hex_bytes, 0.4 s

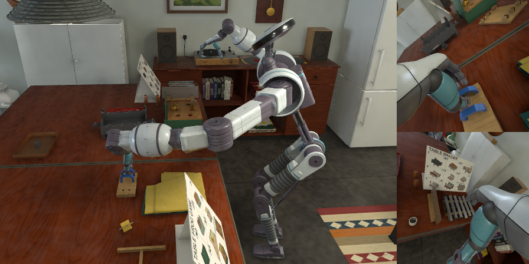R 101 658 2444, 0 100 -1, -83 0 55, 119, tips 22 -30 142, 30 146 143, 6 147 144. L -336 937 1386, 0 100 0, 9 0 -100, 29, tips 22 -31 153, 34 -82 154, 9 -80 154. Base. Camera 1069, 1 47 88, 100 -1 0

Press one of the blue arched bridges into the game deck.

800800800800800800000800800800800800800800800800800800800800800800DA47F97C480180084C80080084F801800800800
